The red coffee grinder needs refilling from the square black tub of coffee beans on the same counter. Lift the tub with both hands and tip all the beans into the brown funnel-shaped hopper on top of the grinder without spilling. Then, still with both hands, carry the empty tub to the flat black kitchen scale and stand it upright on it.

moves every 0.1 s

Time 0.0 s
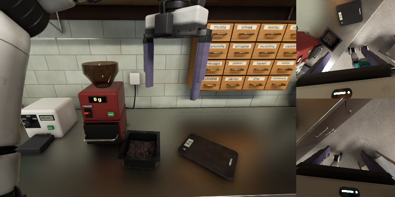C522 R621583271500600500573500432128e616528197 L514530333500600500573500432128e445486314

hold
R500497500 L500497500
R500490500e500491500 L500490500e500491500
R500482500e500482500 L500482500e500482500
R500477500e500478500 L500477500e500478500
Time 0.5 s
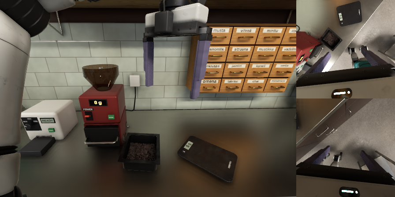C522 R621583271500600500573500432128e616528197 L514529333500600500573500432128e445487314

R500477500e500478500 L500477500e501478500
R500479500e500479500 L500479500e500479500
R500486500e500482499 L500486500e498482501
L500494500
hold
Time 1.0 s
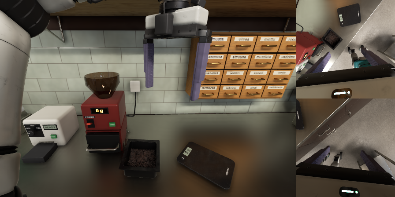C522 R621584271500600500573500432128e616527197 L514530333500600500573500432128e445486315

R500500500
hold
hold
R493502504501500501460 L496505501500499499460e492505506
R485504509502499502460 L491511502500498498460e485512513
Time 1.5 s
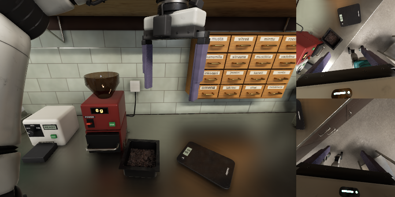C522 R619584272499600501573501432128e616528197 L513532333501600500574499433128e444487316

R477506514504499502460 L486517504499498497460e478520518
R471507518505499503460 L482521505499497497460e474527521
R465510521506498504460 L479525505500495496460e468531520
R460511524507497505464 L477528506500494494470e464535517
R458511525509497506500 L476529506499494494500e463539514
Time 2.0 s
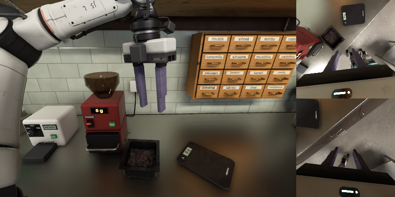C522 R601589283492599512575514436052e616530200 L503545336510599500579492439052e428502325

R457511526509498507500 L476529507499494494500e465542511
R457511526510497507500 L477530507499493493500e466545507
R457511526510497507500 L477530506499492493500e466546502
R458511526511497508500 L477530506499493493500e468549499
R458511526511497508500 L478530507499493492500
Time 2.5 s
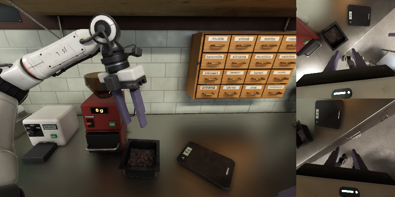C522 R577595297478593529575535444052e616536206 L490562340524597501584480450052e409527328

R458511527511497508500 L478530507499492492500
R457510527512496508500 L479530507499491492500
R457510526513496509500 L480530507499491492500
R458510527513497509500 L481530507499491491500
R458510527513497509500e495520513 L481530508499490491500e482548470
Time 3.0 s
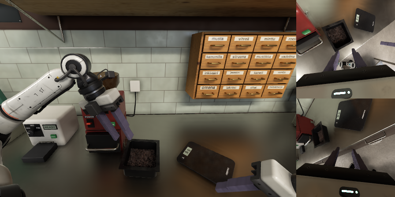C522 R553601312462580546571558459052e614546213 L479578343540591505587464465052e395556318

R458510527514496509500 L481531508499490491500e484545465
R460510527514496509500 L484531508500490490500
R461510527514496509500 L486530508500490490500
R463510526514496509500 L488528508499490490500
R465510525513497509500 L491527508499490490500e500533463
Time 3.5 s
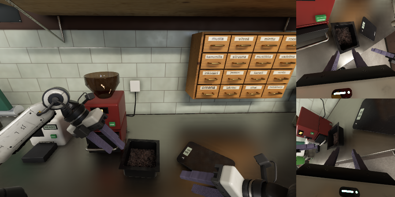C522 R531606326445558560561577481052e610561221 L471595348556582513583447483052e389579297

R471509522511498508500 L494524508499491491500e503529469
R476508518510498506500 L497521507499492493500e503521475
R483506514507498504500 L499516505500494495500e501510481
R488505510505499503500 L500511503500496497500e498503486
R495503506 Le498500493
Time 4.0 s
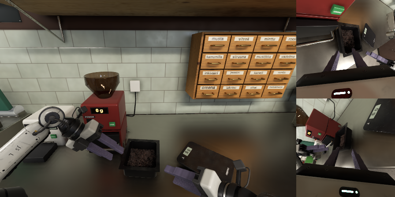C522 R520610334438544565554584495052e603573227 L469604351562576519578438492052e390589284

R499501502
L500500500
hold
R500501500 L500501501500500499500
R495502504 L502507503500499498500e496496495
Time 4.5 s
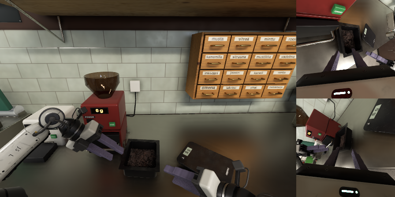C522 R520610334438544565554584495052e602573227 L469605351563575519577437493052e390589283

R490504509501500501500 L504513505e492491494
R486506514 L507517506500498498500e492489495
R485508516501500501500 L511518506500498498500e493488498
R486509515 L512518506e493486503
R488508513 L512516505500499499500e494486506
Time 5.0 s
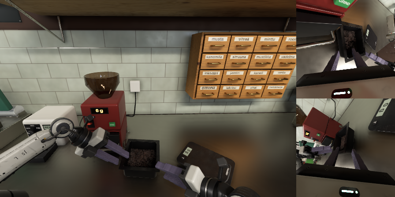C522 R513614342437542566553585496052e595577234 L475614354564574520576435495052e386583283

R491506510 L510512503e497491506
R494504507 L506507502
R497503504 L503503501
R499501501
L500500500
hold
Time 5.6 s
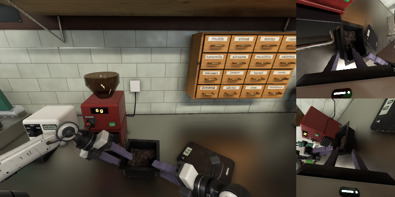C522 R510615344438542566553585496052e592578237 L477617355565573521576435495052e385580285

R500500500500500500460 L500500500500500500460
R500500500500500500460 L500500500500500500460
R500500500500500500460 L500500500500500500460
hold
R500500500500500500465 L500500500500500500465
hold
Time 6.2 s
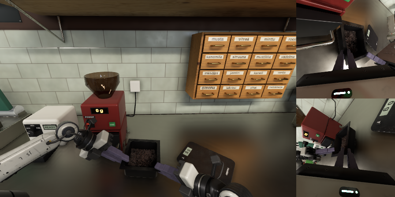C522 R510614345438541566552585496013e592578237 L477617355565573521576435495014e385580285

hold
hold
hold
hold
hold
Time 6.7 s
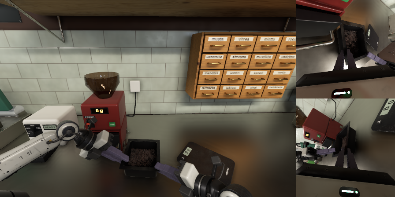C522 R510614345437540566550586496011e592579236 L477617355564574521577436494012e385580285

hold
R501498499 L502492500
R501489499 L502483500
R501478499500499496500 L502471500e500497506
R502471498 L502462498e501497509
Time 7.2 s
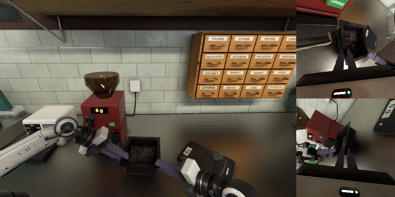C522 R510607344437540566550586496011e594575236 L477611355564574521576436495012e385578286

R504464497 L504455497e501493513
R505460496 L505451497e502491517
R505457496 L505449496e503492519
R505456496499498496500 L505448496499499498500e504489522
R505455497 L505447496e505485525
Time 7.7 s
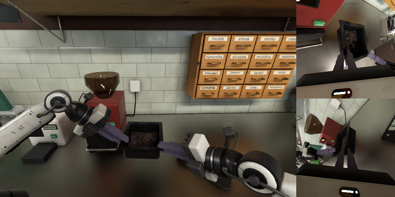C522 R513583343436540566550586496011e599561237 L479587353564574521576436496012e386573296

R504455497 L504447497500499498500e506484525
R503455498499498495500 L503448498e506483524
R501455499499498495500 L501448499499499497500e508481524
R499456501499498495500 L499449500499499497500
R498456502499498495500 L497449502499498497500
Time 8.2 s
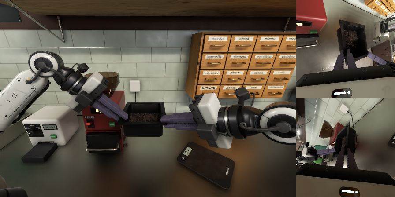C522 R513556342435542564552586496011e598547239 L480560352564574522576435498012e390563309

R495456505499497495500 L495450504
R492457508499497495500 L491451506499498497500
R487460511499497495500 L486454509499497497500
R483464515499497495500 L482458513499497497500
R478474520499497495500 L478469517499497497500
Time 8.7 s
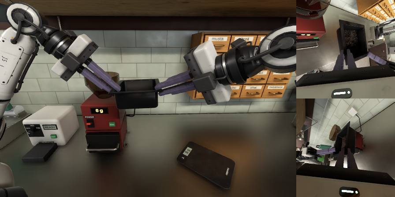C522 R508531348433544560553585497011e586533248 L474536356565573523575433502012e395550319

R476486522499497495500 L475481519499496496500
R478501519 L478496517499497497500
R484513513500499495500 L483507513
R492517507 L492510508
R497515502500500496500 L497508503
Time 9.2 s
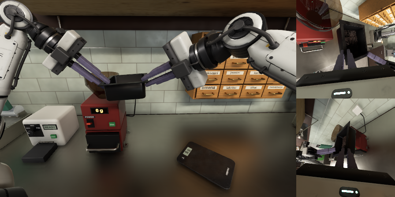C522 R498530356432546557555584498011e572529255 L464535363566572524573432504012e394551318

R499511500 L499504500e499506498
L500502500498499498500e500504500
Le501502501
L499500500
hold
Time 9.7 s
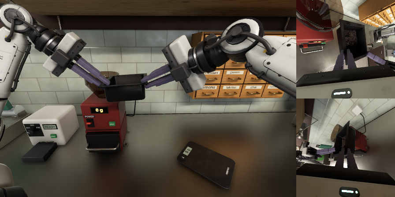C522 R498531357432545558554584499011e572530255 L464535364566571525573431503012e394552318

hold
R500500500500500500500
hold
hold
hold
hold
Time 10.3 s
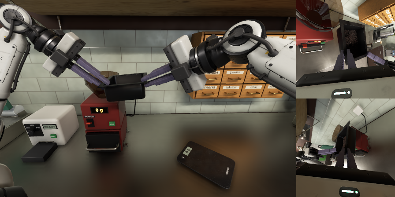C522 R498530357431543558552586499010e573531255 L463535364567570525572430503012e394552317

R500500500500500500500
hold
hold
hold
R500500500500500500500
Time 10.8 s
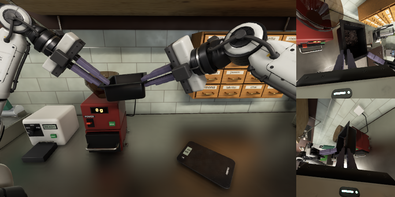C522 R498529357429541558550587499009e573532255 L463535364567570525572430503012e394553317

hold
hold
hold
R500501500500500497540 L498501500497500502500
R500501500500500497540 L497500499496500503500
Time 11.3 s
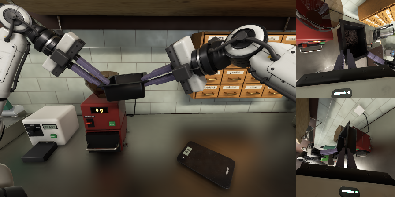C522 R498529357428539558548588499008e574533255 L463535364567570524572430504012e394552317

R500501500500500497540
R501502500500500497540 L498501499497500502500
R500500500500500498533
hold
L500501500
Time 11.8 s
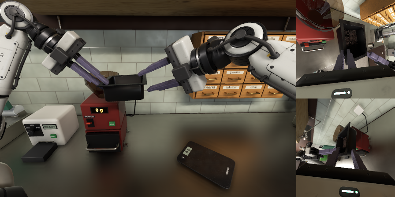C522 R498530357429541558549587499052e573532255 L463535363565573522574433505012e395551318

hold
hold
hold
R504502496500500498500 L500499500497500497500
R509502491500500496500 L500496500495500495500
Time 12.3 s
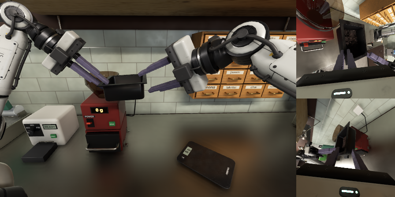C522 R499530355430542558551586499052e574532254 L463534363567571521572431505012e395551318

R514498487499500494500 L500494501493499493500
R516494485499500493500 L499492501492499491500
R511495490 L498490502490499488500
L498488503488499487500
L497488505488498486500
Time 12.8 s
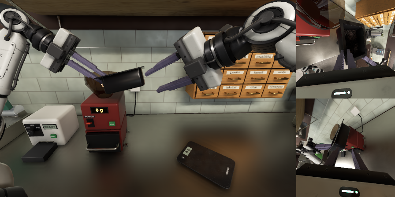C522 R504528350434547558557582499052e579529251 L462529364579560510558420519012e394551318

L496487506488498486500
L494488508488498486500
L493489510489497486500
L491488512489496486500
L489487514489495487500
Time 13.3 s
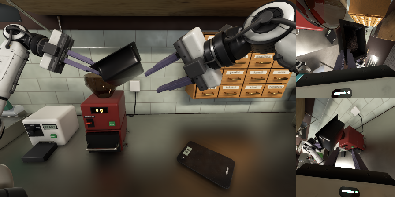C522 R504528351433547558557582499052e579529251 L459522367593537499535414537012e394552318

L487487515489495488500
L486487515488495488500
L484489516488496488500
L483491517489496488500
L485494516490496490500
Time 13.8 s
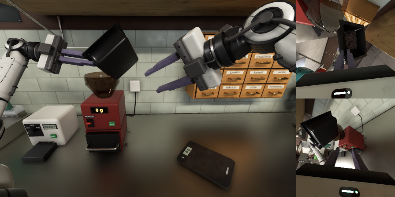C522 R504528351433547558557582499052e579529251 L452514373599512496512418556012e394552318

L487496514490496491500
L488499512491497493500
L489500511493497494500e501505501
L490501510494497494500
L491502510494498494500
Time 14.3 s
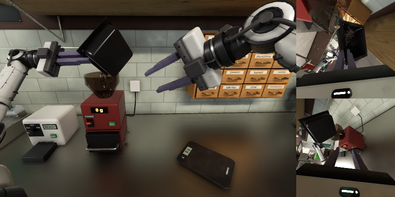C522 R504528351433547558557582499052e579529251 L447512378600495497498426567012e394554317

L492503508494498495500
L494504507494498495500
L494504506494498495500
L494505506494499495500
L495505506494499495500
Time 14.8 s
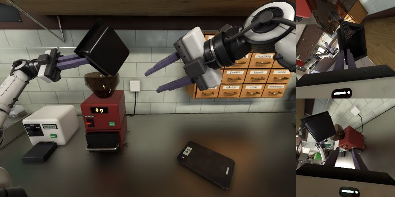C522 R504528351433547558557582499052e579529251 L443513381598480499488435575012e393557315

L495505506494498495500
L495505506494498495500
L495506506494499495500
L496506505494500495500
L496506505494499495500
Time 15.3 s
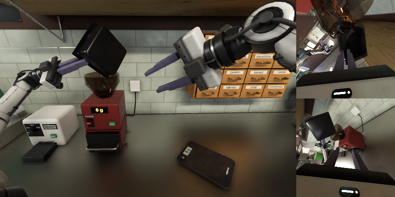C522 R504528351433547558557582499052e579529251 L441515383594466502478446581012e392561312

L496506504494499495500
L496506504494499495500
L497506505494500495500
L497507505494500495500
L497507504494499495500
